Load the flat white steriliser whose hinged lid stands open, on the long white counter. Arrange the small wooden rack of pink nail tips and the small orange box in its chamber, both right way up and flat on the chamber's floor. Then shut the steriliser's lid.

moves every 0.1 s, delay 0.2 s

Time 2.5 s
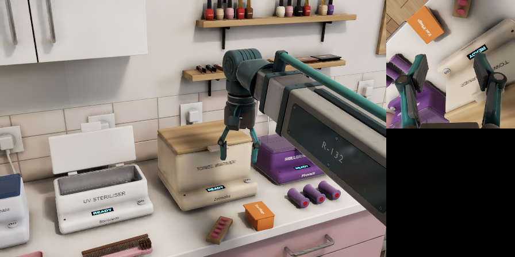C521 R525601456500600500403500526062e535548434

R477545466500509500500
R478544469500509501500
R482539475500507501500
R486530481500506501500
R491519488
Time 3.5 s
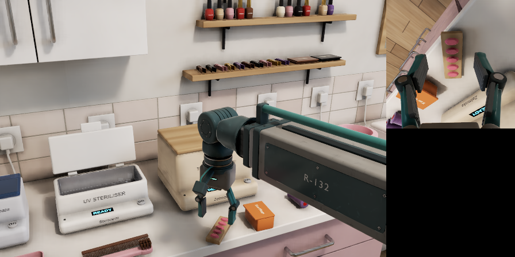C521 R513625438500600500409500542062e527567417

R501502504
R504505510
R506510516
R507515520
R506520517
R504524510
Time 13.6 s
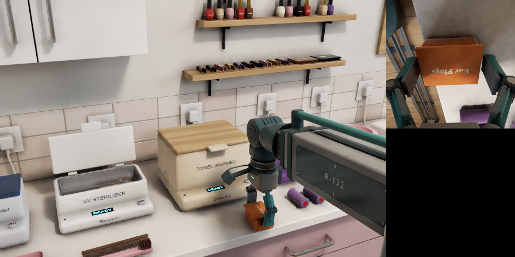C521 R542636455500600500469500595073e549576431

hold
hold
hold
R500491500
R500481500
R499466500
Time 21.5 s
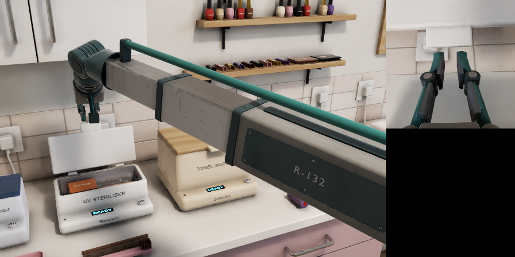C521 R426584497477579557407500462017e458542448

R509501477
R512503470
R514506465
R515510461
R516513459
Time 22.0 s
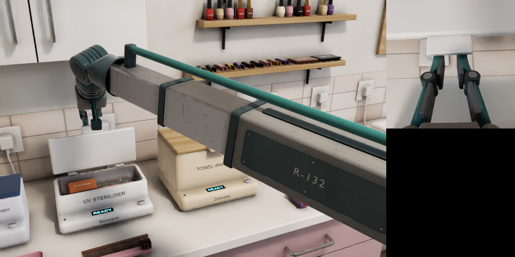C521 R430584487477579557407500462016e462543439

R516518460
R515522462
R514525467
R512526472
R510528476
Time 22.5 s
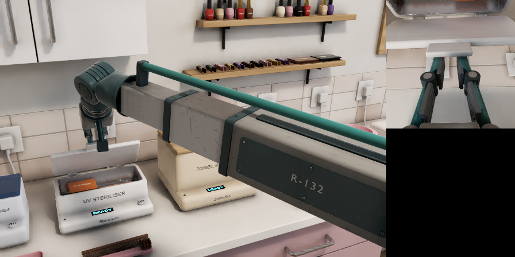C521 R437592471477579557407500462016e470550423

R508529480
R506529484
R505527488
R504524491
R502520494
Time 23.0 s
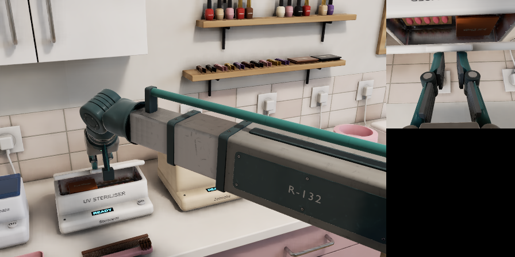C521 R441605462477579557407500462016e474561415

R501516496
R501513497
R501510498
R500507499
R500505500
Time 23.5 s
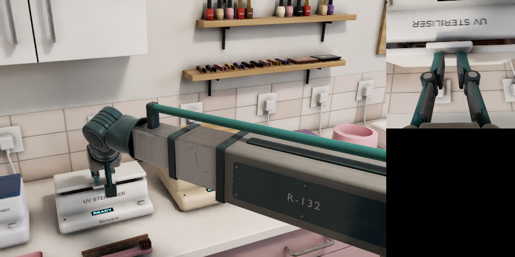C521 R441612460477579557407500462017e475566413

R500504500
R500503500
R500503500
R500503500
R500503500
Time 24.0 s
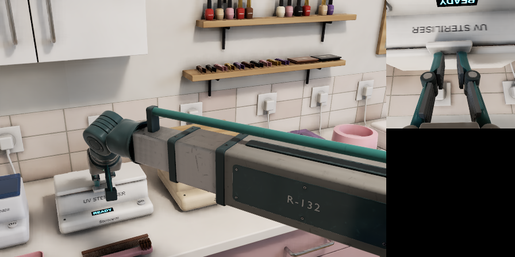C521 R441613460477579557407500462017e475568413

hold
hold
R501495498
R502487496499500500540
R504475490497500499540
R507466484495500498540
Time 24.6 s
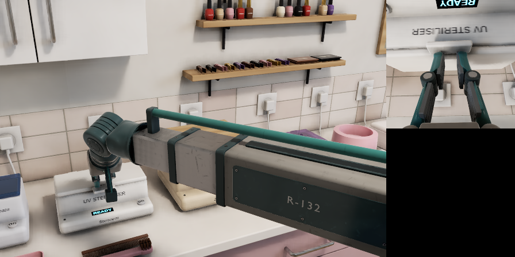C521 R441613460477579557407500462016e475567413

R510461476491500496540
R513459470488500495540
R513461468486500494540
R512466471487500495540
R509474477490500496536
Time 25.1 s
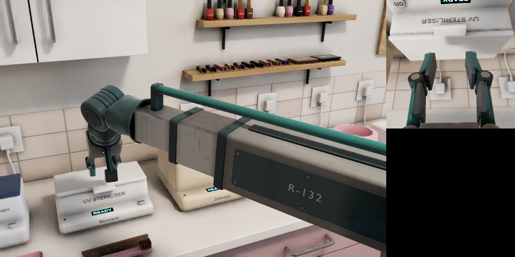C521 R445598451481586548407500462053e477549409

R507482484493500497500
R504490491496500498500
hold
hold
hold
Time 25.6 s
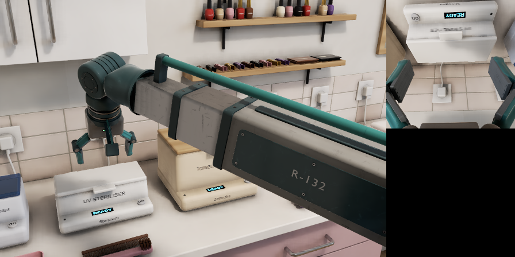C521 R449588443485592537407500462096e478541408

hold
R500500500
hold
hold
hold
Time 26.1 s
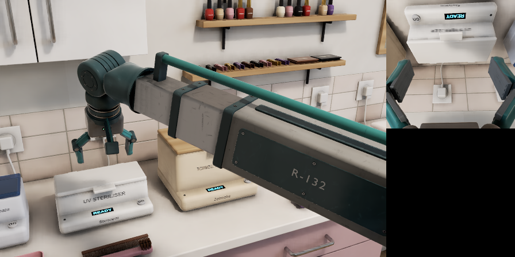C521 R449588443485592536407500462096e478541408

hold
hold
hold
hold
hold
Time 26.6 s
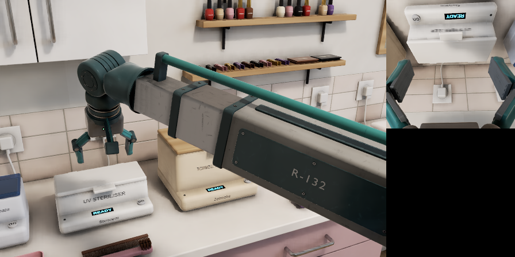C521 R449588443485592536407500462096e478541408

done
